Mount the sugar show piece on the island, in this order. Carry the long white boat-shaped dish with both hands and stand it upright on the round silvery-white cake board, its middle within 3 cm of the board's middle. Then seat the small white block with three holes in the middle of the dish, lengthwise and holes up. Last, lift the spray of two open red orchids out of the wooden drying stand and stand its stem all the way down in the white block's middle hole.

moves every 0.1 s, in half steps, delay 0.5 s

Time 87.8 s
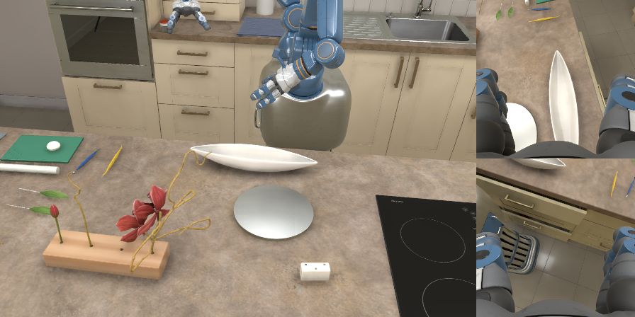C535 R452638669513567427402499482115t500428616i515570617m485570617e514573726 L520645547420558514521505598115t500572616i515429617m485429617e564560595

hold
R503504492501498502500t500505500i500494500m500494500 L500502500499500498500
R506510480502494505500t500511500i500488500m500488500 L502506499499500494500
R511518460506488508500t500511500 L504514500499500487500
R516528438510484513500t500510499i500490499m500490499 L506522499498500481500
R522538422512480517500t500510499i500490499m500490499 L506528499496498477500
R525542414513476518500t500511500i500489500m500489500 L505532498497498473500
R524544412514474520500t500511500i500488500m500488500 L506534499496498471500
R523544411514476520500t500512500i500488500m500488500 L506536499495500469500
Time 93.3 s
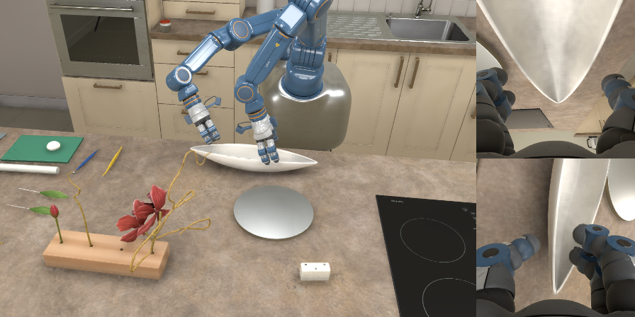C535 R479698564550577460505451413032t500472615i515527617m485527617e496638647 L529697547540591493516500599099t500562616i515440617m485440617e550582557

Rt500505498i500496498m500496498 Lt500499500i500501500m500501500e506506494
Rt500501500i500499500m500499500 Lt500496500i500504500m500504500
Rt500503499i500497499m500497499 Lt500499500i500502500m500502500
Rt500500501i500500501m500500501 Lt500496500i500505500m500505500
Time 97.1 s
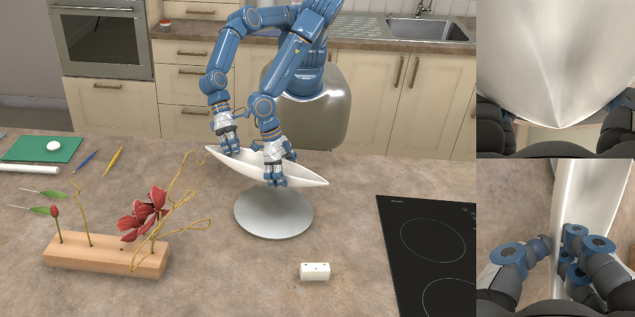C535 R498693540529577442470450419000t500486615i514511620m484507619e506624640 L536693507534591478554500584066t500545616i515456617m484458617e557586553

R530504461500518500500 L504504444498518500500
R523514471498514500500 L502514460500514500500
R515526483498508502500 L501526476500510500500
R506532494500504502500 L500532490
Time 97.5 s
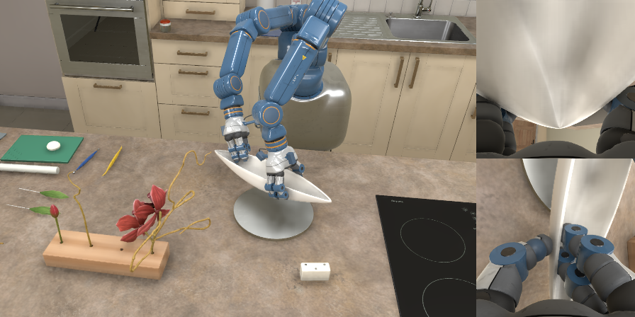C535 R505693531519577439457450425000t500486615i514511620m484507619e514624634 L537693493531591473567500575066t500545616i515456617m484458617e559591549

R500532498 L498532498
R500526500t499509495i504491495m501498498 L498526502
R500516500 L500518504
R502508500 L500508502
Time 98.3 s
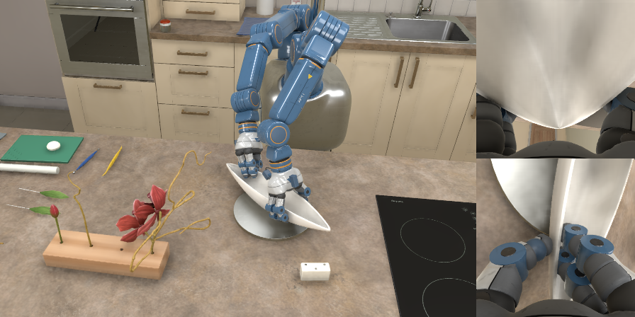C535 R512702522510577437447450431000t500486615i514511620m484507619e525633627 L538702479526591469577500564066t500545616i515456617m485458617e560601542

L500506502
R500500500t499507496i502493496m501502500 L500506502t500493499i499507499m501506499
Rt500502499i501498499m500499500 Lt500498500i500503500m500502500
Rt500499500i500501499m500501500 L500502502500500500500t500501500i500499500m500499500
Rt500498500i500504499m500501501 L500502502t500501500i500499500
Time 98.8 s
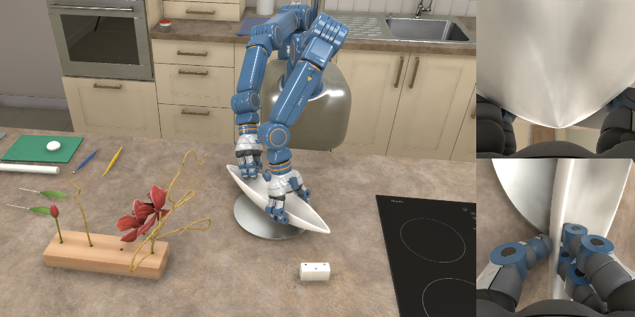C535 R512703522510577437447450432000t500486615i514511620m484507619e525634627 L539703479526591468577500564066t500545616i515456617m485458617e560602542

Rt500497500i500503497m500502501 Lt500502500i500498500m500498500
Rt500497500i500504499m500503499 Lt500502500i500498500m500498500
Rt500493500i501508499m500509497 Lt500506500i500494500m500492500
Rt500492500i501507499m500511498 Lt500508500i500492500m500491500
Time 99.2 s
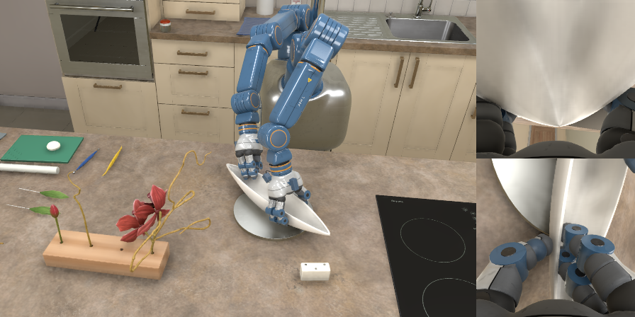C535 R512702522510577437447450431001t500486615i514511620m484507619e525633627 L539704479526591469577500564066t500546616i515456617m485458617e560602541

Rt500494500i501505499m500510498 Lt500506500i500492500
Rt500498501m500508500 Lt500503500i500496500
R500498502t500499501i500502500m500506500 L500496500t500502500i500498500m500497500
R498486508t500495500i500506500m500508500 L500484500t500505500i500496500m500494500
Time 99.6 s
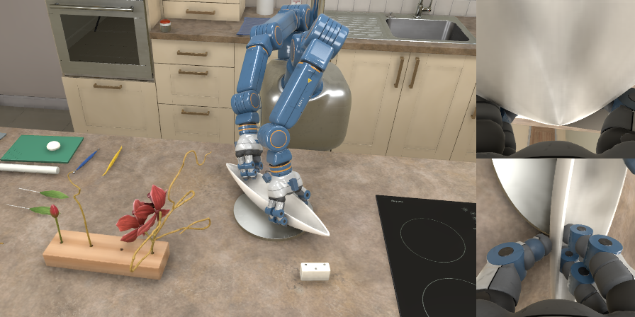C535 R512703522510577437447450431005t500484615i514514618m484509620e525634627 L538704480526591469577500564071t500548616i515454617m485456618e560602541

R499472514t500495500 L498470502e508484508
R497458522t500496500 L498452504e511472516
R497450526500500498500 L500440502t500499500i500499500m500499500e507464522
R495452524500502494500t500494500i500507500m501507500 L500440500500496502500t500496500i500503500m500502500e505466522
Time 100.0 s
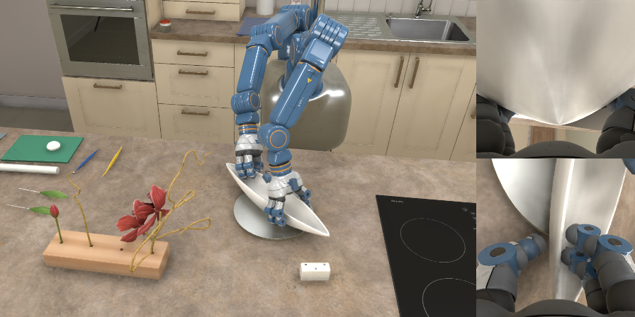C535 R512703522510577436447450432019t500478615i515520617m484518617e525634627 L539704480526591469577500564084t500554616i515447617m485448618e560602541

R493460520502504488500t500489500i500512500m501512500 L500448498500492504500t500498500i500502500m500501500e505474518
R492474510503508480500t500485500i500515500m500515500 L504466490498484508500t500498500e506488508
R490486502503512474500 L507482482496474510500t500494500i500505500m500504500
R490492498503514470500m500508500 L509492480495470514500t500499500i500501500m500502500
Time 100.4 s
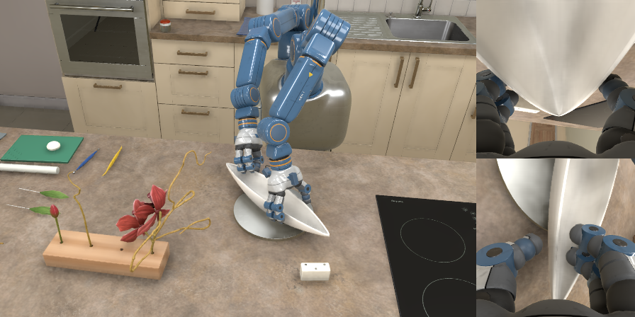C535 R511697525510576436447450432028t500474616i515524617m484524617e523625629 L538698480526591469577500564092t500558616i515444618m485443618e561599543

R488494498503514468500 L509494480495468516500t500501500
R488492498501514466500 L511494478495466516500
R490492498501514466500 L509496478495466514500t500502500
R490492498503516468500 L509498478495466514500i500499500
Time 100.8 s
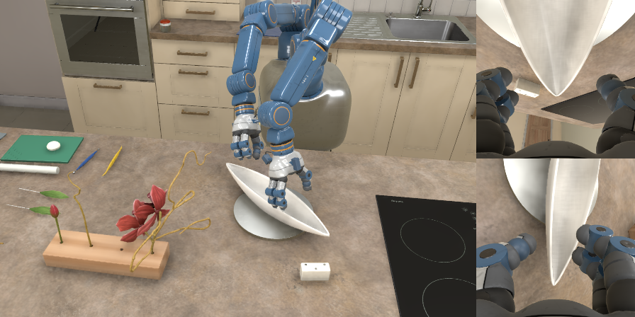C535 R510689530514576436440455433045t500465616i515533617m485533617e519617633 L538687479525592470572503569089t500556616i515445618m485444618e562593547

R490494498503516468500 L509496478495468516500
R490492498501514468500 L511494480495468516500
R490494498501514468500 L511496480495466514500
R490494498503514468500 L511498478495466514500e510514492
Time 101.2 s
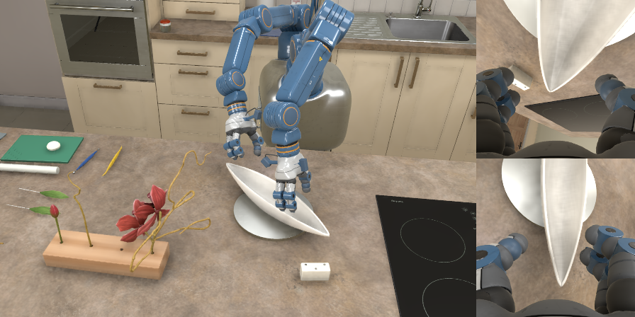C535 R508687529525572435425473440060t500458616i515540617m485540617e515623634 L540686474522594472552513584086t500555616i515447618m485446618e563594546

R490494498503514468500 L509498478495468516500e512516492
R490492498503514468500 L509498478495468516500e508514494
R490494498503514468500 L507500480495466516500e504514492
R490492498501516468500 L507500480495466514500
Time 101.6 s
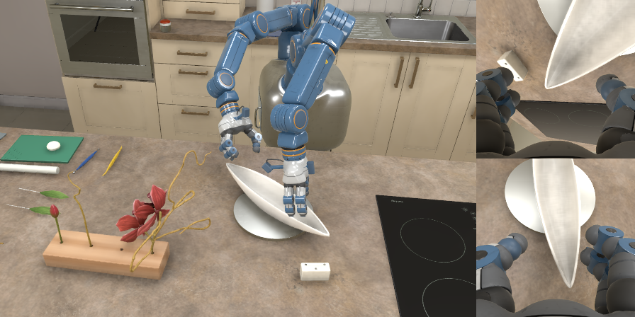C535 R505686529535566433414494449060t500458616i515541617m485540617e512628635 L542685470518595473528521594087t500556616i515446618m485446618e564597545

R490494498501516466500 L509502478495468514500
R490494498503514466500 L507502478495468516500
R490494498503514468500 L507504478495466516500
R492492498501514470500 L507504476495466516500
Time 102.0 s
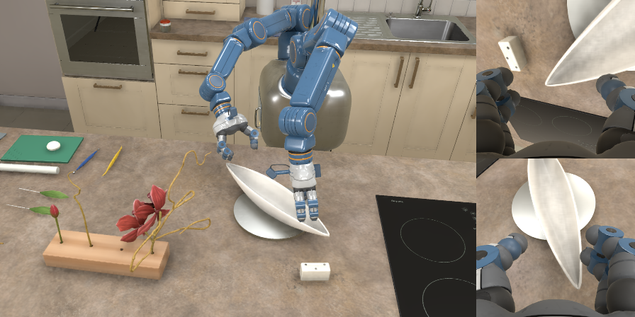C535 R503684528543557430410517459060t500458616i515541617m485540617e510635635 L544685465513596474500527596087t500556616i515446618m485446618e566600543

R490492498501512472500 L505506478495468514500
R492496498501510478500 L505506478495468514500
R498498498501506486500 L505506478493468516500
L505508478493466516500
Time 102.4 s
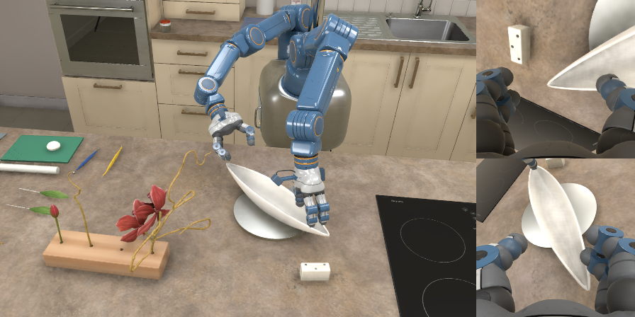C535 R500683528548547426413540470060t500458616i515541617m485540617e509641636 L546685460509596473472529592087t500556616i515446618m485446618e566603541

L505508478495466514500
L503510476495468516500
L503512476495468516500
L505510478495468514500
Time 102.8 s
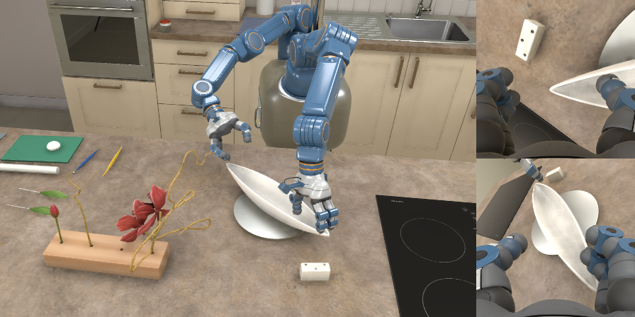C535 R498682528549538422421558478060t500458616i515541617m485540617e509645636 L547686455505596471447527580087t500556616i515446618m485446618e566607540

L503512478495466514500e502524494
L501512476495466516500
L503512476495468516500
L503510478493468514500
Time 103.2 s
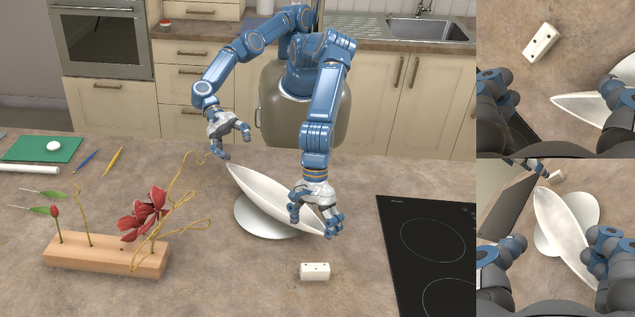C535 R498682527550537421423560479060t500458616i515541617m485540617e509645636 L548688450501595468425522563087t500556616i515446618m485446618e566611538

L503510478493468514500
L503510480495468514500
L501512480497472514500
L501508484496480510500
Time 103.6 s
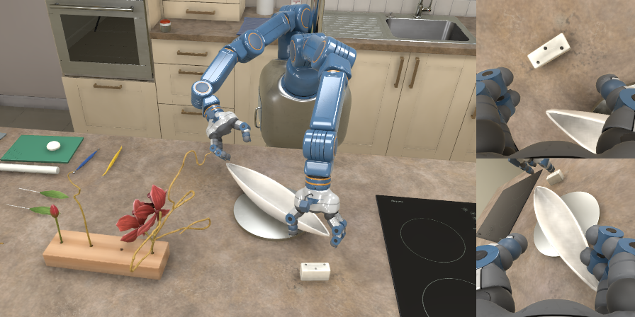C535 R498682527549537421422560479060t500458616i515541617m485540617e509645636 L549691444499593464410515541087t500556616i515446618m485446618e566617536

L502504492496486506500
R500498502
L500500500
hold
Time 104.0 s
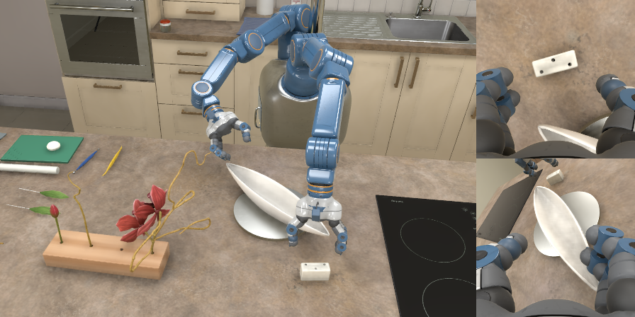C535 R498682527550537421422560479060t500458616i515541617m485540617e509645636 L549694440498591460402505517087t500556616i515446618m485446618e564622534

hold
L500508496500496500500
L500518494498492500500t500497500i500502500m500502500
L500532490498492500500t500498500i500501500m500501500
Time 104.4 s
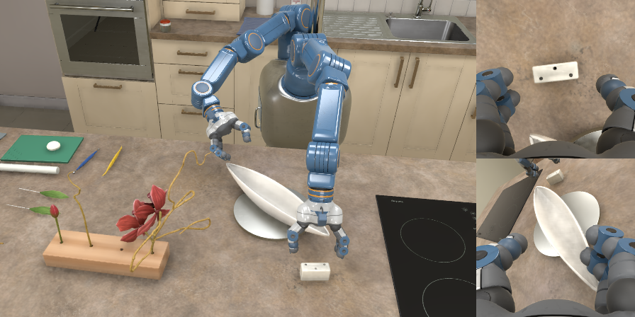C535 R498682528550537421422560479060t500458616i515541617m485540617e509645636 L549695437498590457400500505087t500556616i515446618m485446618e563624534

L502538488498492500500t500495500i500503500m500503500
L502540490t500499500i501500500m500499500
L500536494t500497500i500503500m500502500
L500532496500498500500t500499500i500501500
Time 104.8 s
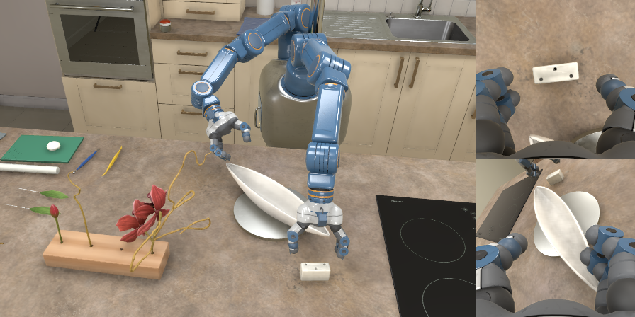C535 R498681528550537421422560479060t500458616i515541617m485540617e508645636 L550695437498590457400500504087t500556616i515446618m485446618e563625534

L500526496t500497500i500502500
L500514498t500501500i500501500
Lt500501500
hold
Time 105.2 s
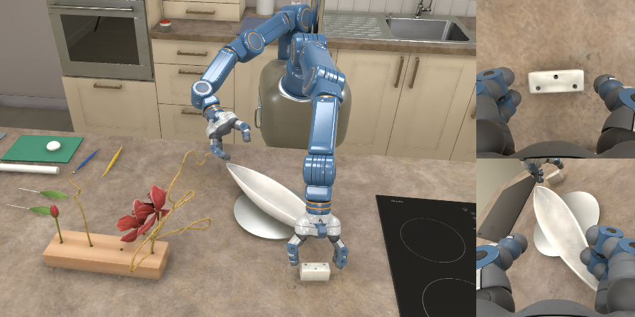C535 R498682527550537421422560479060t500458616i515541617m485540617e508645636 L549703435500590456400500499083t500553616i515447618m485447618e560634532

Lt500497500i500502500m500502500
Lt500495500i500505500m500504500
Lm500504500
Lt500495500i500505500m500504500
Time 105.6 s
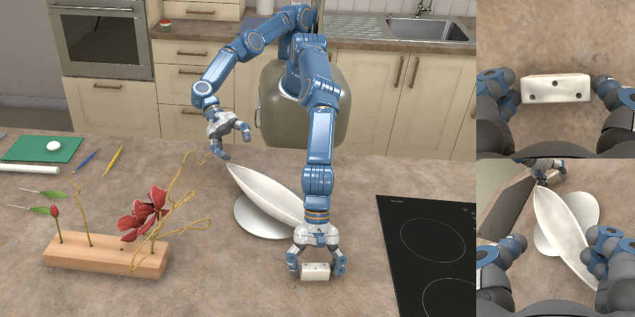C535 R498682527550537421422560479060t500458616i515541617m485540617e508645636 L549709434501590456400500498080t500551616i515449618m485448618e558641532

Lt500495500i500505500m500504500
Lt500495500i500505500m500504500
Lt500495500i500505500m500505500
Lt500501500i500500499m500505500
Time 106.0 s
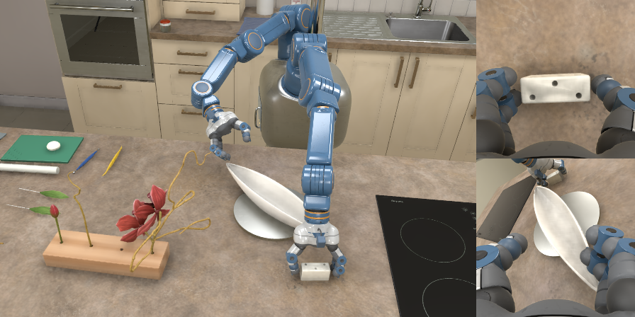C535 R498682528550537421422560479060t500458616i515541617m485540617e508645636 L549709434501590456400500498076t500549616i515451617m485450618e558641532

Lt500499500m500500499
Lt500496500i500503500m500502500
L500500500t500492499i500506500m500504500
Lt500491499i500507500m500506500
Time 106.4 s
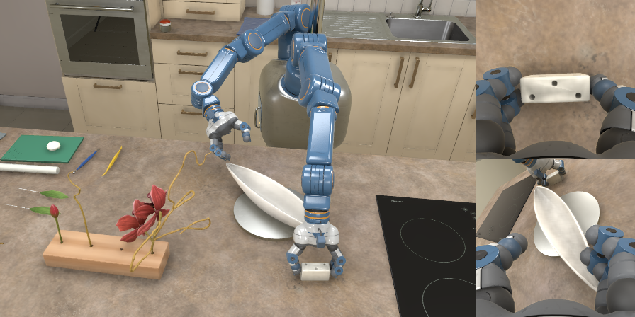C535 R498682528550537421422560479060t500458616i515541617m485540617e508645636 L549709434501590456400500498068t500545616i515455618m485454618e558641532

L500498502
L500486502500502500500t500491498i500508499m500507499
L500468504
L498446506498504500500
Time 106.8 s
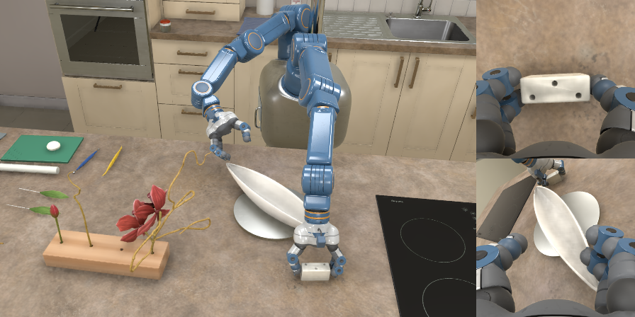C535 R498682528550537421422560479060t500458616i515541617m485540617e508645636 L549709434501590456400500498067t500545616i515455617m485455617e558641532

L498430512498506500500t500492499m501507499
L497428520500508500500
L491436526502512500500
L486452541502520500500e527426517
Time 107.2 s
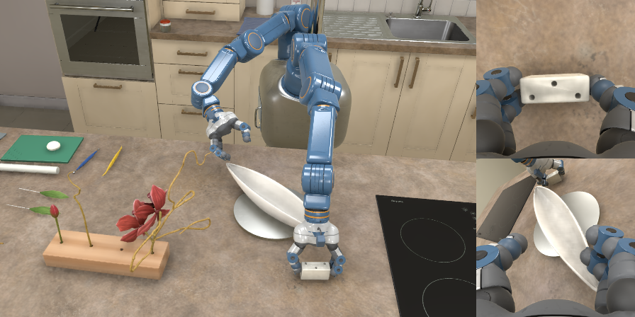C535 R498682527550537421422560479060t500458616i515541617m485540617e508645636 L549708434500590456400500499065t500543616i515456617m484456618e559640532

L480464555502526500500e533422527
L477472569502530500500
L473478575504534500500
L471484579504534500500
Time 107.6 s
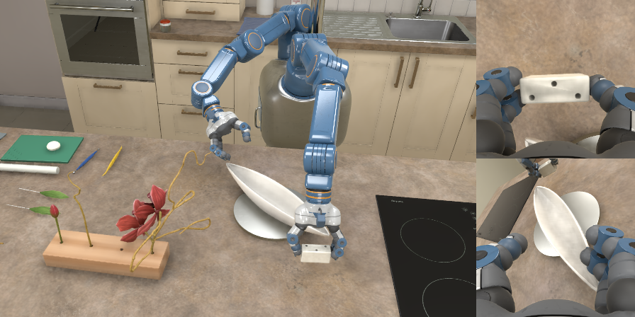C535 R498681527550537421422560479060t500458616i515541617m485540617e508645636 L548694437498590456400500504065t500544616i515456617m484456617e562624534

L469486581504534500500
L469490583504536500500
L467494585504536498500
L468498589504534498500e517462529
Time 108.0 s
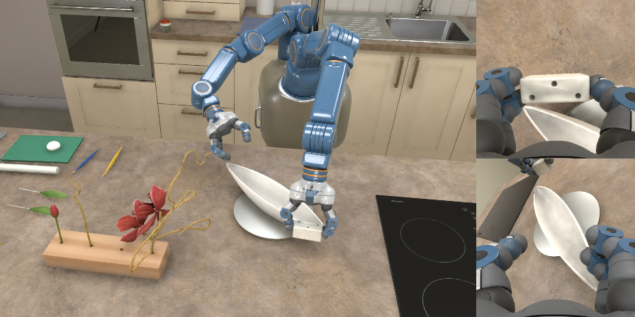C535 R498682527550537421422560479060t500458616i515541617m485540617e508645636 L544687450490590458403500524065t500544616i515456617m484456617e568607539

L466500591502534500500
L468502589502534500500
L469504583504530498500
L476504561504522498500
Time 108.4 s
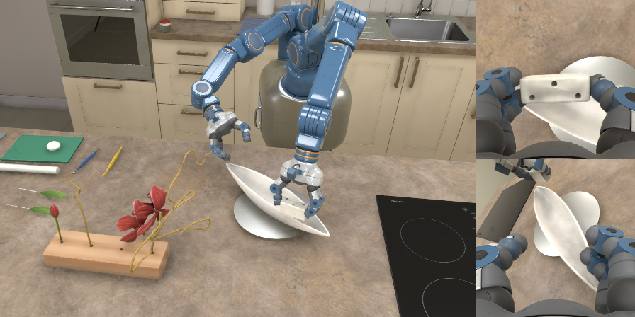C535 R498682528550537421422560479060t500458616i515541617m485540617e508645636 L537685468480591465413500549065t500544616i515456617m484456617e572595547

L486502539502516500500
L495500518
L500498506
hold
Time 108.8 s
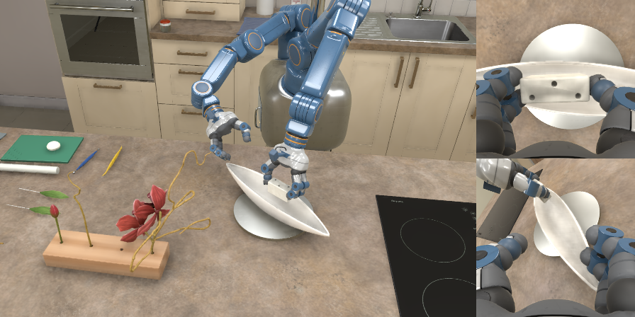C535 R498681528550537421422560479060t500458616i515541617m485540617e509645636 L530686487473592472428501570065t500544616i515456617m484456617e575587553

hold
L498508502502500500500
L498520502502500498500
L498534502
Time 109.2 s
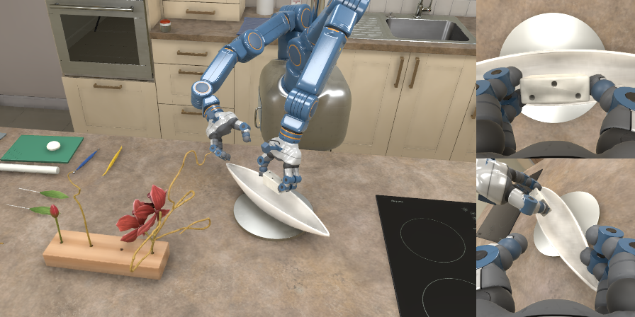C535 R498682527550537421422560479060t500458616i515541617m485540617e508645636 L527687495471593475435500576065t500544616i515456617m484456617e575584556

L496544504502498498500
L498546504
L500542502
L502534500
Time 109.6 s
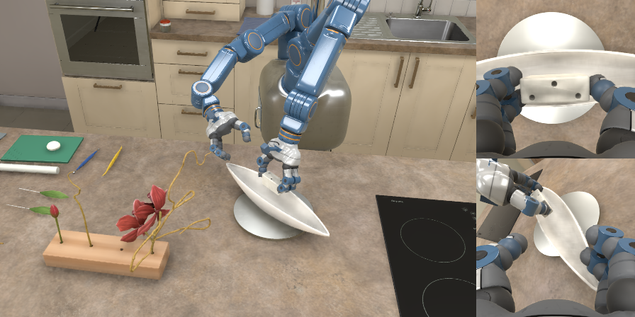C535 R498681528550537421422560479060t500458616i515541617m485540617e508645636 L527688495472593476435500576065t500544616i515456617m484456617e574585555

L502524502
L502514502
L500512502t500493499i500506499m501505499e506510494
Lt500498500i500502500m500502500e508508496
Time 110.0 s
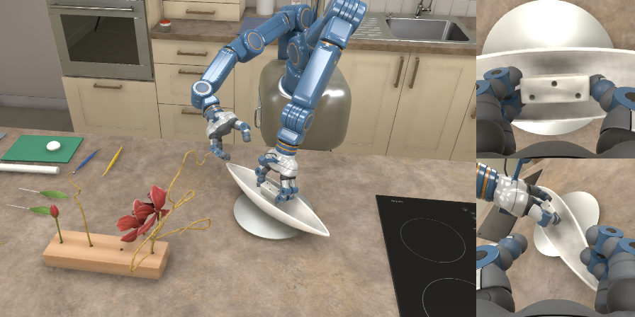C535 R498682527549537421422560479060t500458616i515541617m485540617e508645636 L526698495473594477435500576065t500544616i515456617m484456617e572589551

L502500500t500501500i500499500m500499500
Lt500501500m500499500
Lt500502500i500498500m500498500
Lt500502500i500497500m500497500
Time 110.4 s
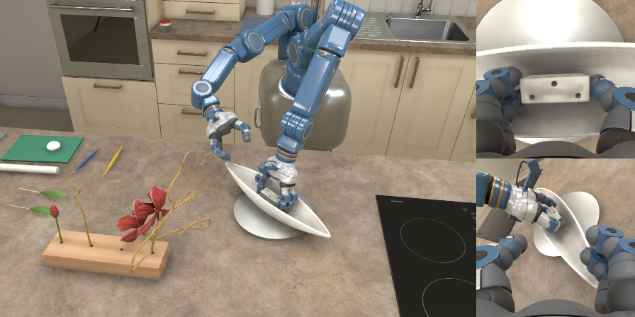C535 R498682527550537421422560479060t500458616i515541617m485540617e508645636 L526704495473594477435500576065t500544616i515456617m485456617e571593548

Lt500506500i500495500m500495500
Lm500494500
Lt500504500i500498500
Li500499500m500496499
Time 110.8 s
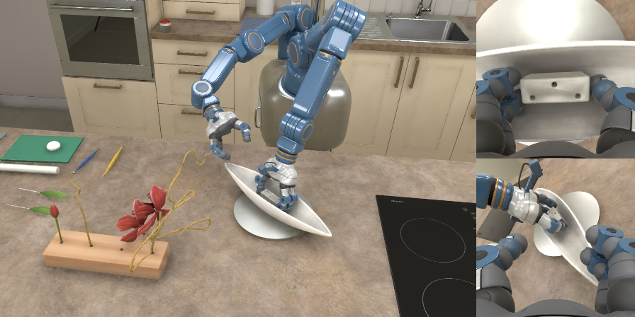C535 R498682528550537421422560479060t500458616i515541617m485540617e508645636 L526704495473593477435500576069t500546616i515454617m485454618e572594547

Lm500497499
hold
L500498500
L500490500
L500478500m500501500
L502464500m500503500
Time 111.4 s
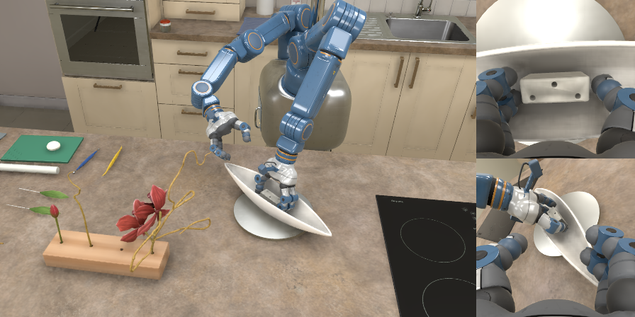C535 R498682528550537421422560479060t500458616i515541617m485540617e508645636 L526704495473593477435500576079t500551616i515451617m485449617e572594547

L500454500
L500450502
L500450502
L500460500
L500474500
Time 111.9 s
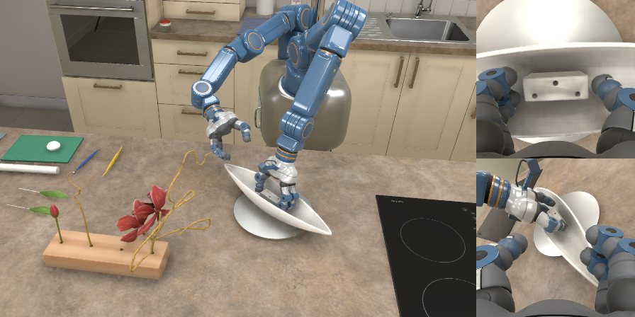C535 R498682527550537421422560479060t500458616i515541617m485540617e508645636 L526702495473594477435500576079t500551616i515451617m485447617e572593548

L500486500
hold
hold
hold
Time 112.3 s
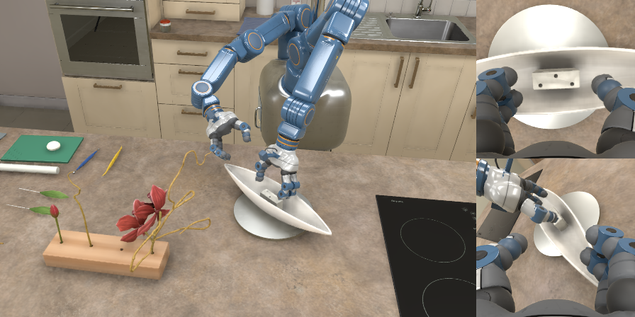C535 R498681528550537421422560479060t500458616i515541617m485540617e508645636 L526691495473593477435500576078t500551616i515451617m485449617e573587553

R492496500500504496500t500495500i500505500m500505500 L500498498498502500500t500494500i500506500m500507501
R480490503498508492500 L500494498494508498500t500489500i500511500m500512501
R466484507498512488500 L498488498486518495500t500488500i500512500m500513500
R454478508497516484500 L496480496476528493500t500488500i500512500m500512500
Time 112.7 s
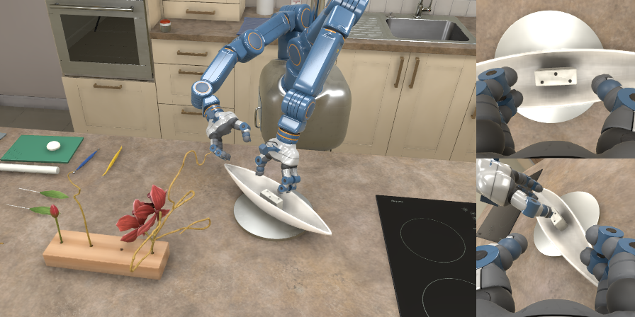C535 R498682528550537421422560479060t500458616i515541617m485540617e508645636 L526688496473593477435500576078t500551616i515451617m485450617e574585555

R448476508497516482500 L494474496468538489500t500488500i500512500m500512500
R446476508497518482500 L492470494461544488500t500497500i500501500m500501500
R448476508495520480500 L490468492459548488500t500496499i500503499m500503499
R446474508495520480500 L490470490461548486500t500496500i500504500m500504500
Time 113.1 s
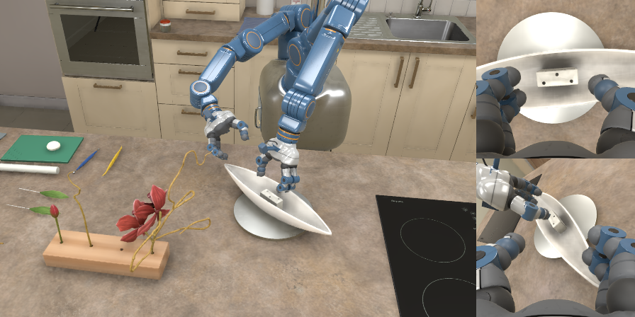C535 R496680528548534419424562482067t500454616i515544617m485544617e507645637 L526687495473593475438503578067t500545616i515456617m485456618e573584555

R448476508497518482500 L488474488463548483500t500495500m500505500
R452478508497516484500 L483476485465548481500
R464482505497512486500 L481480481467548479500t500499500i500501500m500501500
R474488503498508490500 L479482479467546475500t500496499i500503499m500503499
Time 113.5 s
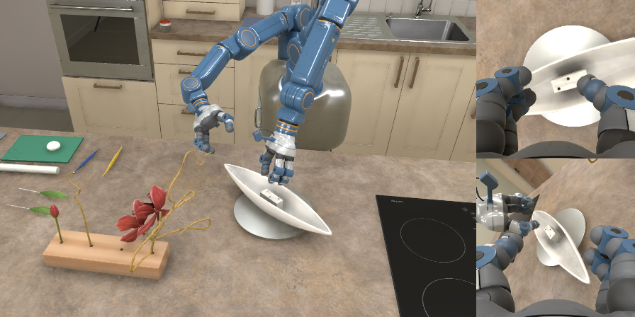C535 R484675530541526413431572490069t500453616i515545617m485545617e503644640 L524681494471587460465529589047t500535616i515465617m485465618e570579560

R488494500 L477486475469546473500t500499500i500502500m500502500
R498498500500502500500 L471488471471546471500t500497499
L473492467471546469500t500496498i500504499m500504499
L469492467471546469500t500501500i500501500m500501500
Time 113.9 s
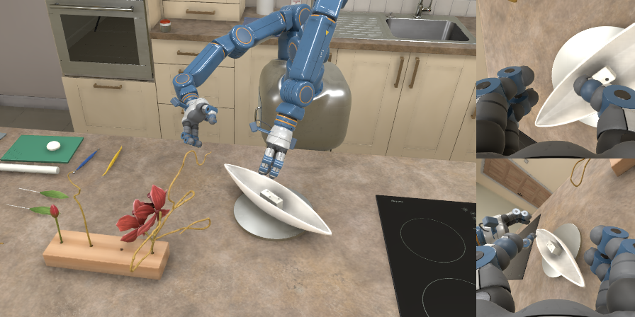C535 R473670532532519407441581496070t500453616i515545617m485545617e500644644 L521676491465578449503555583039t500531616i515469617m485469617e566575564

L469496467469546469500
L467498465469546471500
L464498463467546473500
L464500461467546473500
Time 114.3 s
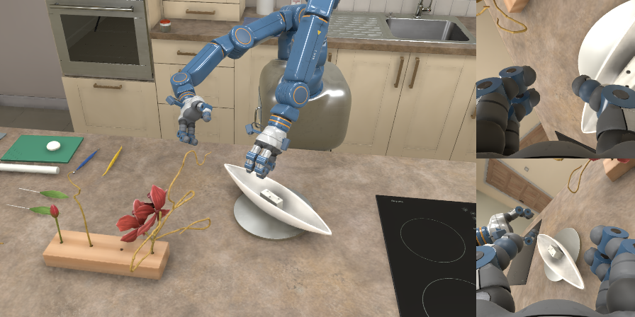C535 R471669532530518406443582498070t500453616i515545617m485545617e499644644 L515673485461574445543568560036t500529615i515471617m485470617e560576563

L462502460467546475500
L462506458465546475500
L460508458463546477500
L458508458465548479500
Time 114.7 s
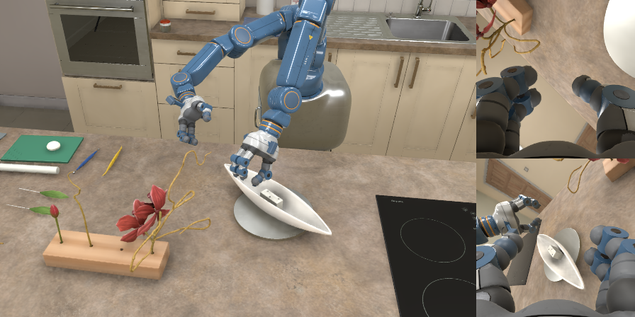C535 R471669532530518406443582498070t500453616i515545617m485545617e499644644 L508672478457569442573564523035t500530615i515472617m485472617e555579559

L460508456465548477500
L460510454463546479500
L458510456463546479500
L458508458465546479500
